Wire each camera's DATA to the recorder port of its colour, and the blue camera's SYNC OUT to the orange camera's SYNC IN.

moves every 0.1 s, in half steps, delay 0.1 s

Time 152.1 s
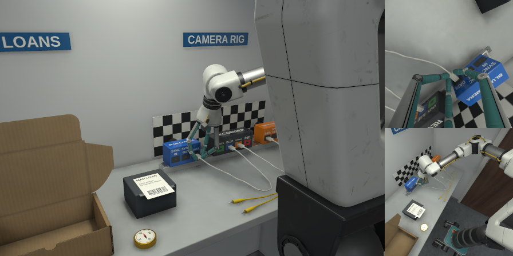C520 R509609479487597522429475566009t500496698i519507701m493503701e603511441

Ri487494494m512495494
hold
hold
hold
R492496506
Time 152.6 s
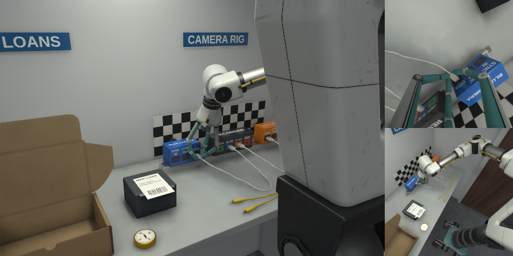C520 R509609479487597522429475566008t500496698i518508700m493503700e603511441

R489496508
R488496511
R487496512
R486496515
R486496515
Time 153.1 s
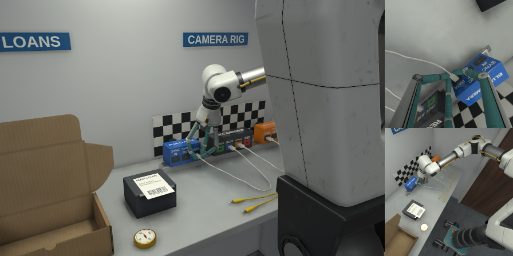C520 R508609480487597522429476566008t500496698i518507700m493503700e602511441

R483496518
R484496519i497502500m502501500
R484496519i494505500m503503499
R488496517i492508500m505505499
R491496512i489508499m507506498e501494502
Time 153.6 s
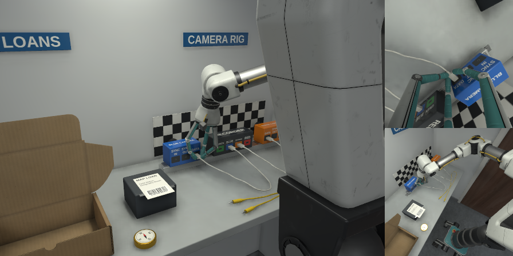C520 R508609480488597521429476566010t500493699i518509700m492502700e600511441

R495496504i487504498m509507498
R499496498i487499497m510507498
R502496496i486494496m512505498
R501496494
R502496493
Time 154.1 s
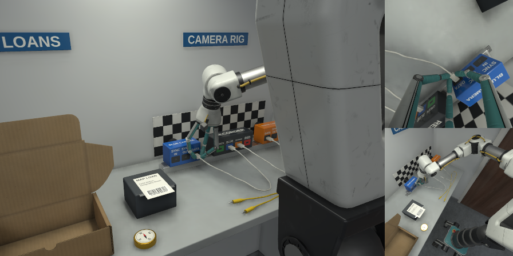C520 R509609479487597522429475566010t500498698i516516701m493507700e602510441

Ri499489497m503494498
Ri498481495m504489497
Ri496478494m505485495
Ri491479493m507487495
Ri493495498m504497498
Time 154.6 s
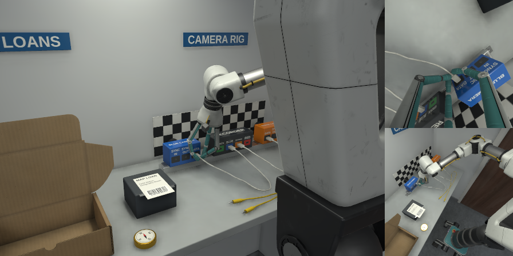C520 R509609479487597522429475566005t500502697i517499697m492501699e603510441

Ri491507502m503503500
Ri492515504m503505501
Rt500484503i510511500m495509500
Rt500484503i510503497
Rt500483504i515494496
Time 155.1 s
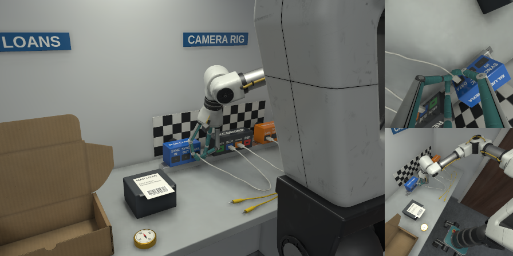C520 R509609479487597523429475566010t500497697i519506699m489504700e603510441

Rt500484502i512498497
Rt500492501i501504501
Rt500498500i495509503
Ri492507503
Ri495504502
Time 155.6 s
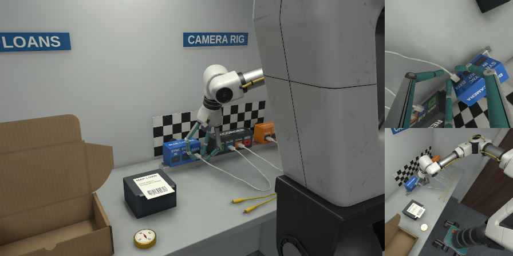C520 R509609479487596523429475566030t500481700i527510698m486508699e603510441

Ri497502501
hold
Ri499501500
Ri500501500
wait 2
R501484492
R508470484500498500500
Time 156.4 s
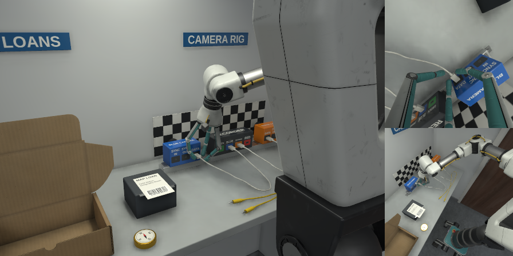C520 R509609479487597523429475566028t500482700i523513699m486508699e603510441

R519460466499492498500
R531462447496486498500
R536474438494474495500
R536486438492464493500e541478495
R534496442491458492500e532478496
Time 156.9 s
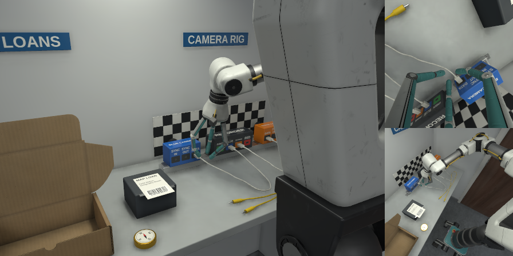C520 R514603470486597519421478558028t500482700i523513699m486508699e611507440

R532500446490454490500
R532502446490454490500
R532504446492454489500
R531504445493454488500
R531504445493454488500
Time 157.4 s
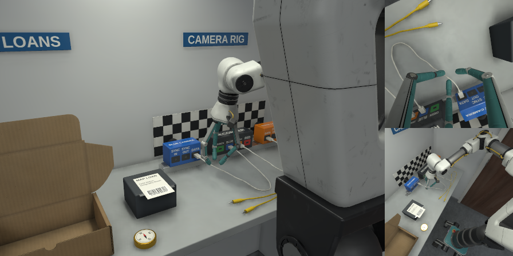C520 R521604459488599509406486531028t500482700i523513699m486508699e616503439

R530502443493454488500
R531502445495454486500
R530502443495454486500
R530504443496454485500e501486502
R530504443496454485500
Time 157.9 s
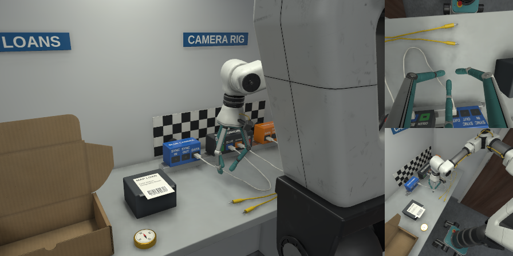C520 R528605447495600503400495501028t500482700i523513699m486508699e617502439

R530504443498452487500
R533504441499454486500
R534506438500456487500
R534514438500468490500
R532524442500480493500
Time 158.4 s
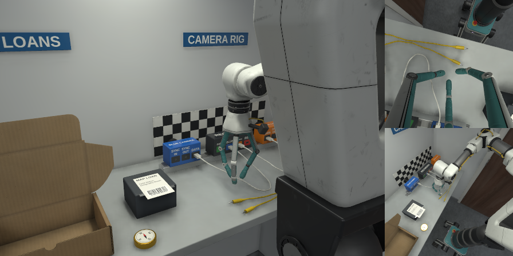C520 R534607436503600502405504471028t500482700i523513699m486508699e617501439

R522532456
R513532473
R505522486
R501512494
hold
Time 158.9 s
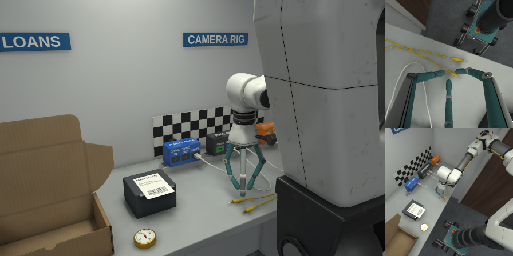C520 R538612431505600502406506467028t500482700i523513699m486508699e618504438

hold
hold
Rt500487500i492495500m498501500
Rt500480502
Rt500474503m499501500
Rt500474502i498499500
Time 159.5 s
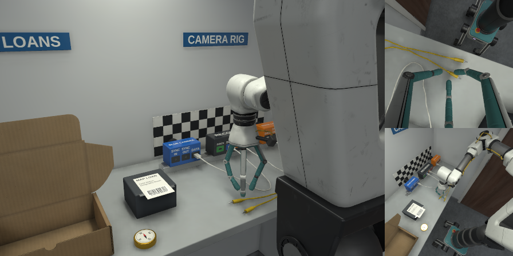C520 R538612431505600502406505467034t500465701i516509699m485509699e618504438

Rt500478500
Rt500482498
Rt500486497
hold
hold
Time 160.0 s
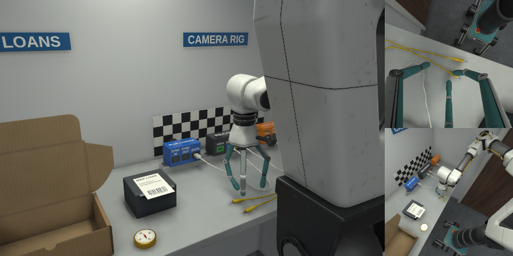C520 R538612431505600502406505467055t500433700i515509699m485509699e618504438

R498510497
R496520498
R496532498
R496536498e494516499
R498536497e494514499
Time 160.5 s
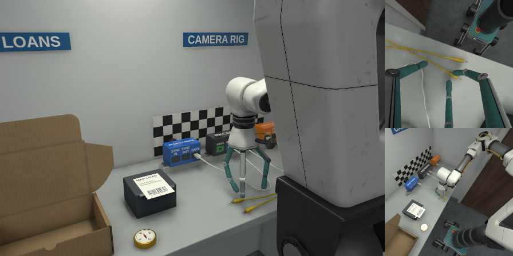C520 R537616431505600502406505467057t500431699i515509699m485509699e616507438

R498530497
R498518497
hold
hold
hold
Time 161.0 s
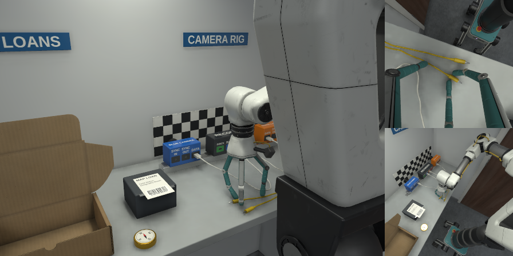C520 R537620431505600502406505467057t500431699i515508699m485509699e615508438

R500498497
R500496497i500502501m499500501
R500494497
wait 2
Ri500499500m501500500
Ri500499499
R499498498m501500499
Ri490494499m510494499
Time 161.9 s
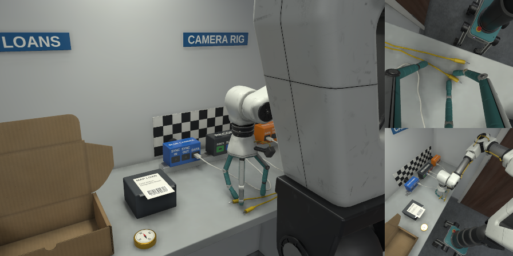C520 R537620431505600502406505467057t500431699i515509699m485509700e615508438

hold
Ri492495500
Ri493496500m507497500
Ri490495499m510497499
Ri486494497m514496497
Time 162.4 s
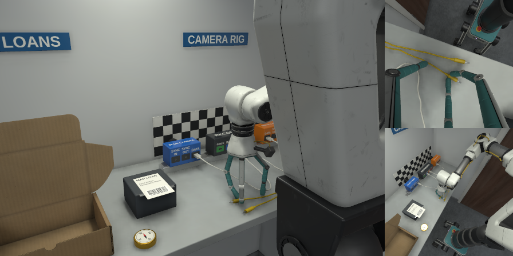C520 R537620431505600502406505467046t500431699i509504701m491503701e615508438

Ri483494495m517497495
R502500499500500500500i481495492m519497492
Ri481497492m519499492
hold
hold
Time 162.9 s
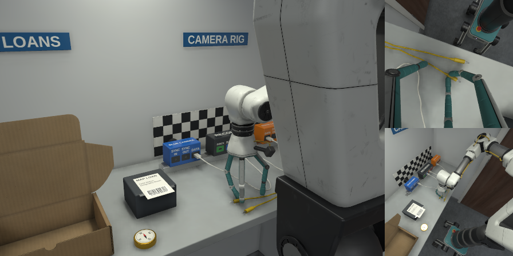C520 R537620431505600502406505467045t500431699i509502701m492503700e616508438

R500500497
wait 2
R500482497500506500500
R500464497500514500500
R499448498500528500500
R496442498500540500500
